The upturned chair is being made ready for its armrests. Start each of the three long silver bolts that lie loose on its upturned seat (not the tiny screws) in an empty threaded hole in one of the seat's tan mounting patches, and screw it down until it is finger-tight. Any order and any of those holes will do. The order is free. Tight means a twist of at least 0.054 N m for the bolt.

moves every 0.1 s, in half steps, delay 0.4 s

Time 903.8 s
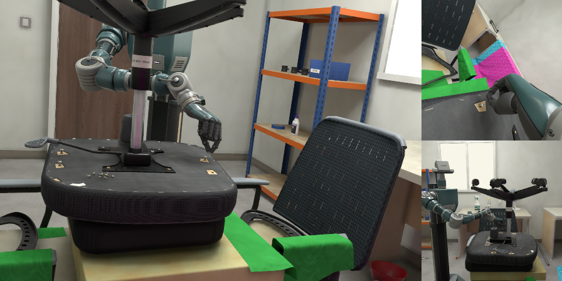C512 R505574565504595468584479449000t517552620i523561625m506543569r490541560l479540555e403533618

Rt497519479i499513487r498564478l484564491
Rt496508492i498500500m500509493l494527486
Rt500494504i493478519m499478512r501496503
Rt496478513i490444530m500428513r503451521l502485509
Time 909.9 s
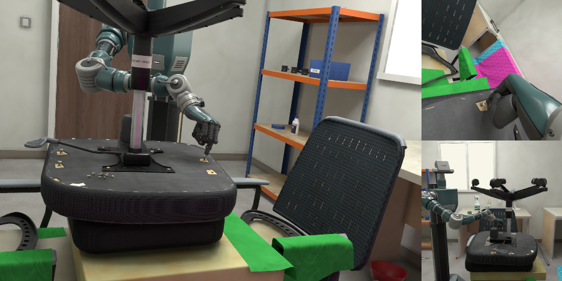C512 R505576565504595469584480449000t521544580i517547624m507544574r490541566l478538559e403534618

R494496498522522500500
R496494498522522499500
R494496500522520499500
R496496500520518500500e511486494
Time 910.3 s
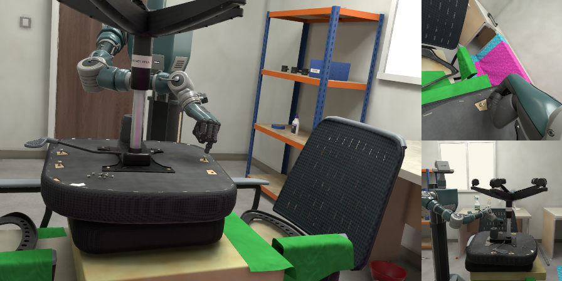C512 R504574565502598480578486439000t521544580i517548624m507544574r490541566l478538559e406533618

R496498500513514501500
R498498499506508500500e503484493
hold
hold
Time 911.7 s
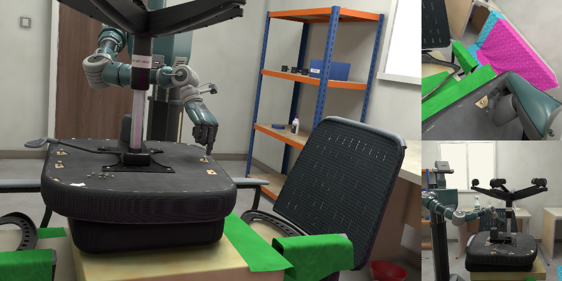C512 R503574565500600500564500423029t517520622i515584629m507544574r490541566l478538559e410530616

Rt506504501i505505499
Rt507516502i507499501
Rt505530503i506486504
Rt502529502
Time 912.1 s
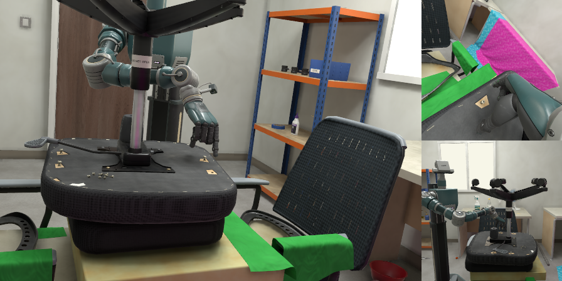C512 R503574565500600500564500423069t515489623i515603625m507544574r490540566l479538559e410530616

Rt501524499i501485503
Ri500486501
Ri499488501
Ri499490500
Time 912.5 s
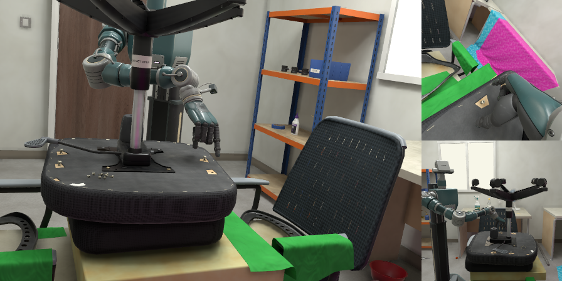C512 R503574565500600500564500423039t522515626i522594628m507544574r490541566l478539559e410530616

Ri500493500
hold
Ri500496499
hold
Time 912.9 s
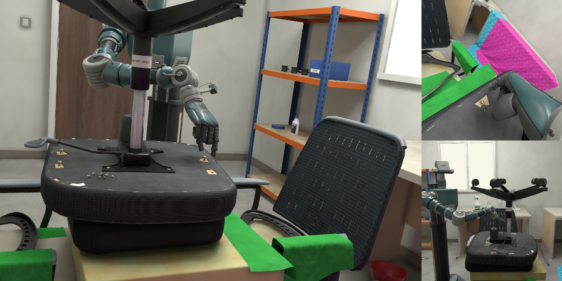C512 R503574565500600500564500423020t522528625i522580629m507544574r490541566l478539559e410530616

Ri500498499
Rt500501500i500505499
Rt500502500i500492498
Ri500490498
hold
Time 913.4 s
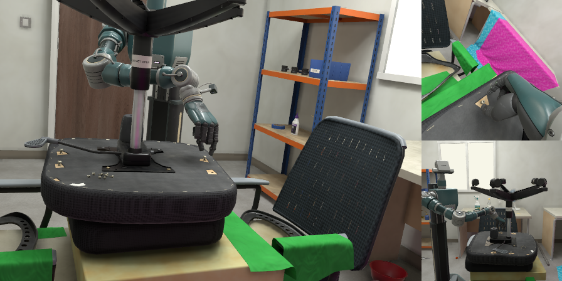C512 R503574565500600500564500423015t523528625i521572628m507544574r490541566l478539559e410530616

hold
hold
hold
hold
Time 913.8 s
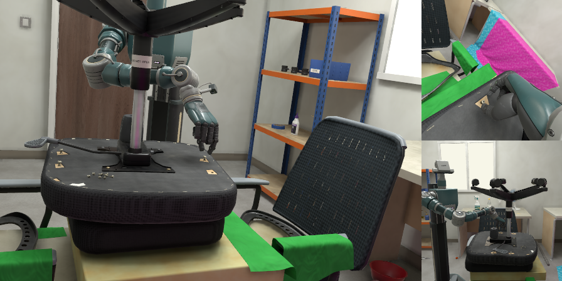C512 R503574565500600500564500423009t523530625i522564626m507544574r490541566l478539559e410530616

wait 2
R499510502
R499520502
R499524502
R499518502
R499512502
R499506502
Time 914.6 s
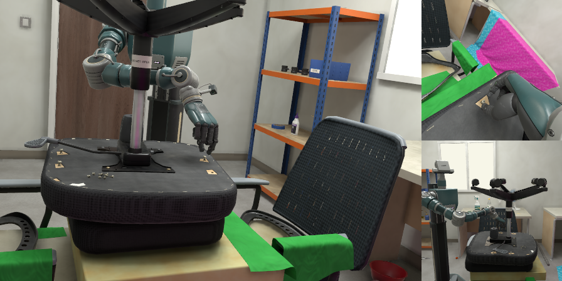C512 R503576565500600500564500423008t523530625i522563626m507544574r490541566l478539559e410531617

hold
hold
hold
hold
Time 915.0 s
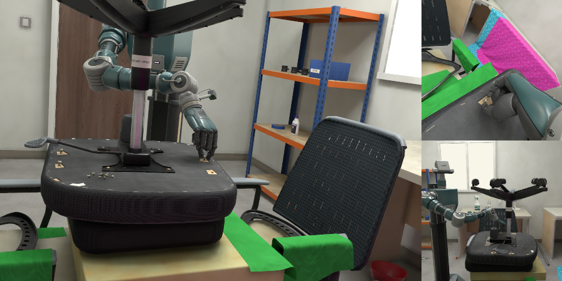C512 R503579564500600500564500423008t523530625i522563626m507544574r490541566l478539559e410532617

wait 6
Rt500513497i500492497
Rt501519494
Rt501518494i500492497
R501500503t501519492i499492497
Rt500519491
Rt502519491
hold
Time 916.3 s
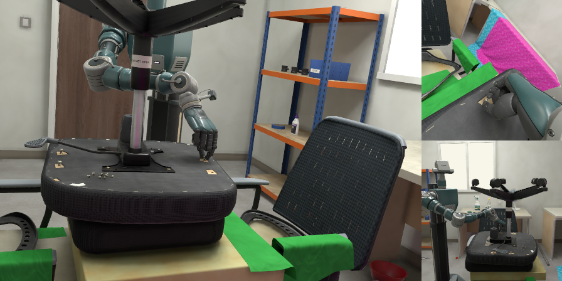C512 R503579565500600500564500423000t523537623i522558624m507544574r490541566l478539559e410532617

hold
R503498499t503517492
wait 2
R501500503499500497500
R500502504495500496500
R500504504493500495500
R500504504495500496500
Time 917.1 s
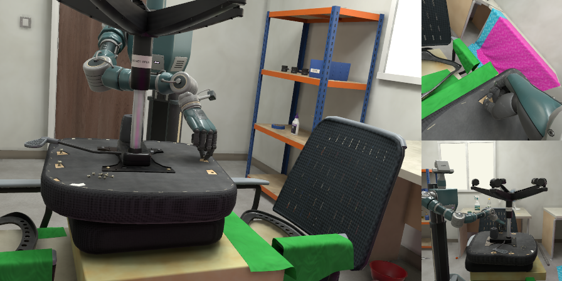C512 R503579565500600500564500423000t523539622i521559624m507544574r490541566l478539559e410532618

R501504503497500497500
R501504503
R502504501
hold
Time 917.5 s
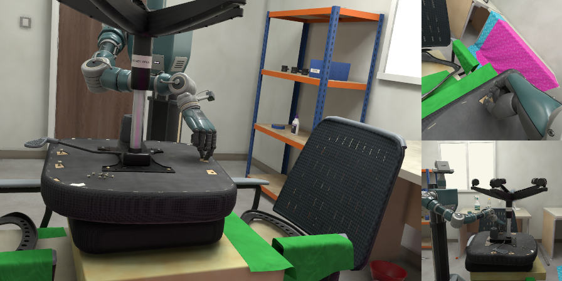C512 R502579565503600497564495424000t524541621i521560624m507544574r490541566l478539559e408534618

hold
hold
hold
hold
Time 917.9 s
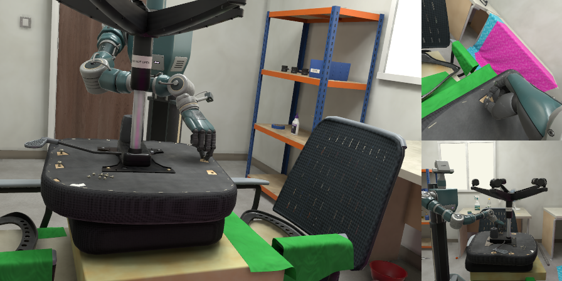C512 R502580565504600496564494424000t524541621i521560624m507544574r490541566l478539559e408535619

hold
R501500503t503515493
R501498503t504515493
R498496504t505515493
Rt505514493
hold
Rt499508497
R497500503t494500501i499490497
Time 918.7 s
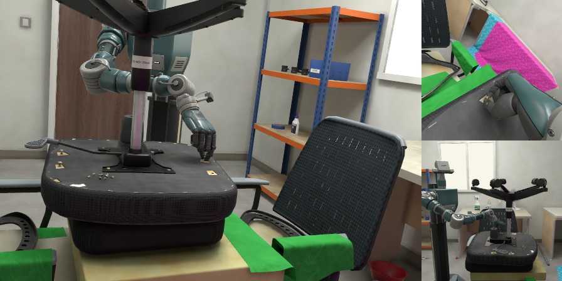C512 R502579565504600496564494424000t525542621i521561625m507544574r490541566l478539559e407535619

hold
hold
Rt496502499
Rt495507496
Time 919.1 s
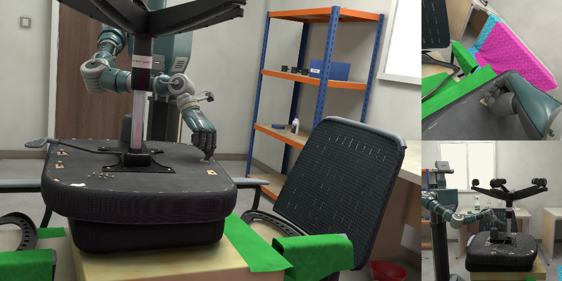C512 R503579565504600496564494424000t530553616i521560624m507544574r490541566l478539559e408534618

R493500501t494510494
R496496498t494511493
R499492497t496510493i500494498
R500488500t498509494
R499486502
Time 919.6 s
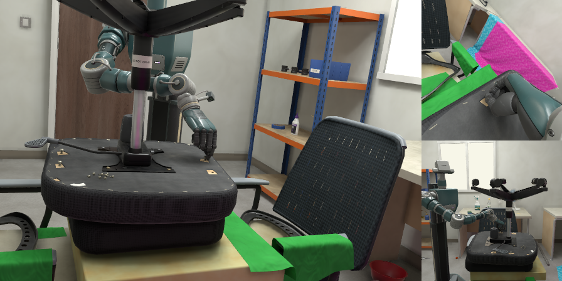C512 R503579565504600496564494424000t527556614i520560625m507544574r490541566l478539559e407534618

hold
hold
hold
Rt497485507i501501500
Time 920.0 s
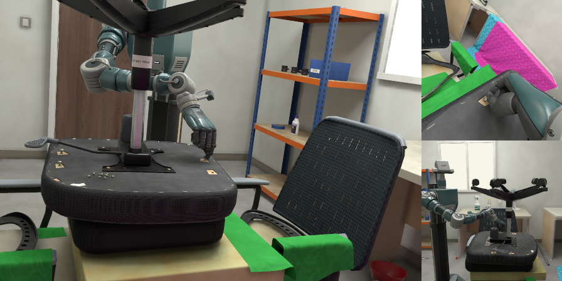C512 R503577565504600496564494424000t527557613i520562625m507544574r490541566l478539559e408533618

Rt497485506
Rt497485506
Rt498485504
Rt499488504
Rt499490503
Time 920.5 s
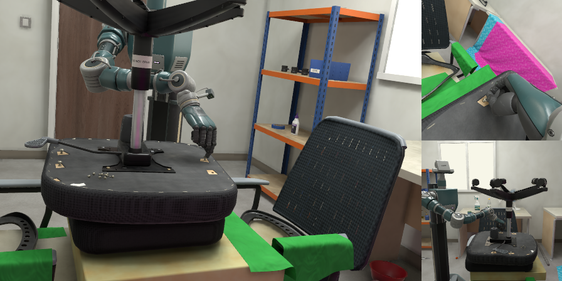C512 R503577565504600496564494424000t525548618i521562625m507544574r490541566l478539559e408533618

Rt499493502
Rt499494502
Rt499495502
hold
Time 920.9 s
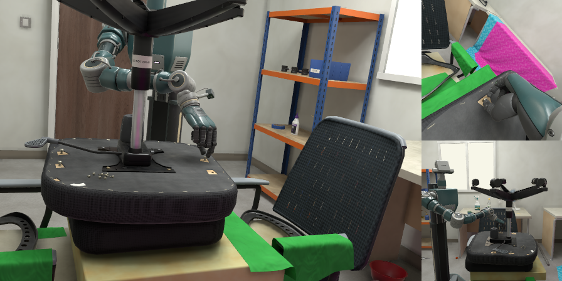C512 R503577565504600496564494424004t523534622i521563625m507544574r490541566l478539559e408533618

hold
R507490505
R510484507
R510484507
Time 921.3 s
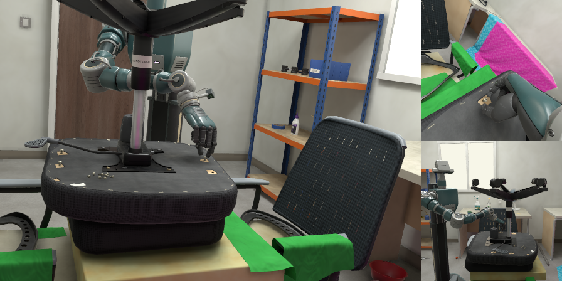C512 R503577565504600496564494424012t522527625i521563625m507544574r490541566l478539559e408533618

hold
hold
hold
Rt493495499i495509500
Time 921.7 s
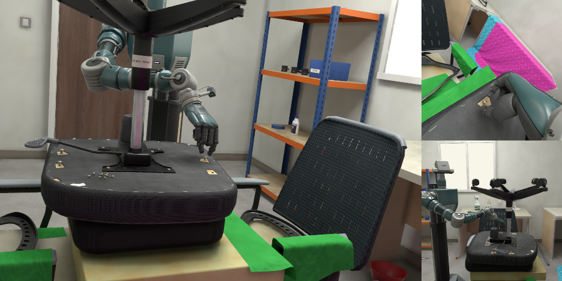C512 R504575565504600496564495424012t522526625i521563625m507544574r490541566l478539559e409532618

R499500502t493490499i494514500
Rt494485499i496518500
Rt498483500i498518500
Rt500485500i499518500
Rt500482500i499518500
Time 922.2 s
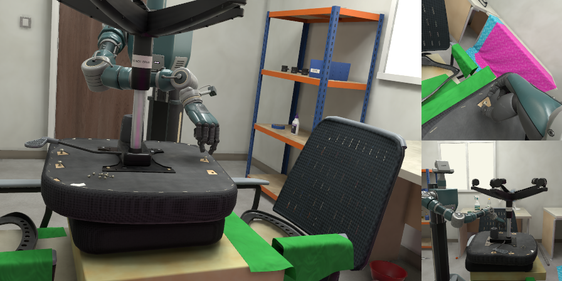C512 R504575565504600496564494424017t519524625i519568625m507544574r490541566l478539559e409532617

Rt500484500i500516499
Rt500487499i500510498
Rt500492498i500505498
Rt500505501i500497501
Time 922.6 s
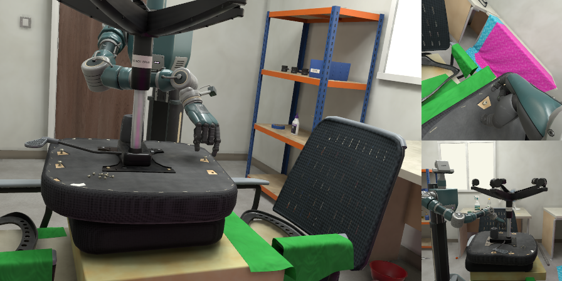C512 R504575565504600496564495424048t515505624i515591626m507544574r490541566l478539559e409532618

Rt500513501i500492501
Rt500515501i500489500
Rt500511500i500491500
Rt500510499i500492499
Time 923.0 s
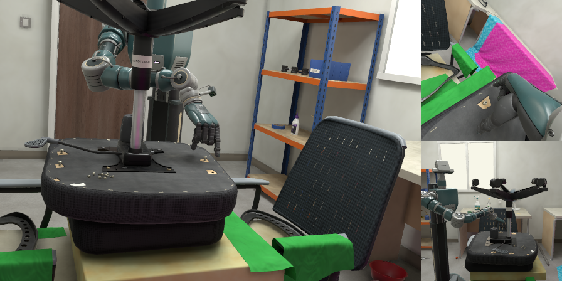C512 R504575565504600496564495424067t515490624i515601625m507544574r490541566l478539559e409532618

Rt500512500i500490500
Rt500512500i500490500
Rt500511500i500488500
Rt500509500i500488500
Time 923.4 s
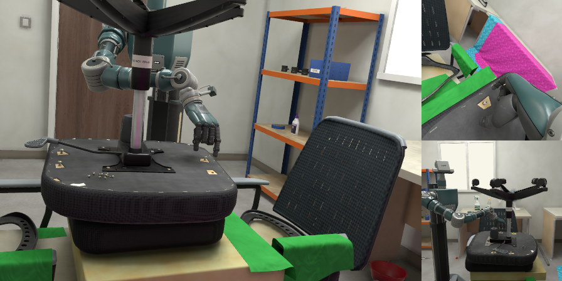C512 R504575565504600496564495424047t515505625i515590626m507544574r490541566l478539559e409532618

Rt500508500i500487500
Rt500509500i500488500
Rt500509500i500493500
Rt500504500i500496500
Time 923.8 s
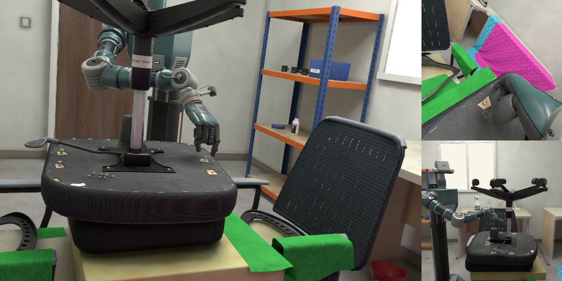C512 R504575565504600496564495424024t515520624i515574626m507544574r490541566l478539559e409532618

Ri500498500
Rt500503499i501494499r500500499
Rt500502500i500499500r500499500
Ri500501500
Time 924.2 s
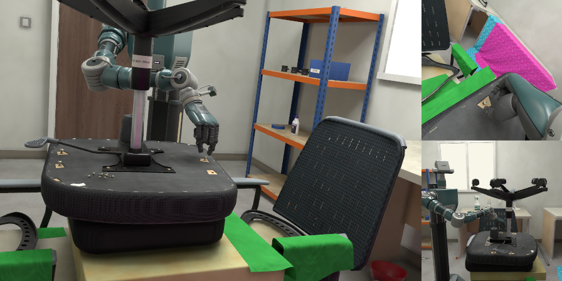C512 R504575565504600496564495424009t515530625i515563626m507544574r490541566l478539559e409532618

hold
hold
Rr500501500
hold
